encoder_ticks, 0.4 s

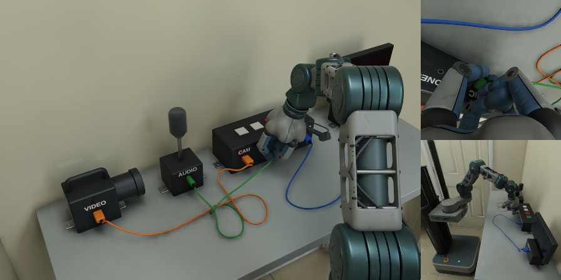R joints -45 72 35 86 -26 51 -91, 637 2 56, 21 20 -96, 5 97 22, 0, tips 0 -16 158, -15 0 129, 0 3 153, 22 0 97. Torso joints 512. Base. Camera -98 526 785, 72 -34 -60, -44 -90 -2
1530,2872,2448,3022,1755,2625,1011,0,0,-16,158,-15,0,129,0,3,153,22,0,97,512,0,0,2048

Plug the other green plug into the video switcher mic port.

1533,2869,2450,3018,1754,2623,1012,0,0,-23,157,-18,0,127,0,-5,147,23,0,98,512,0,0,2048
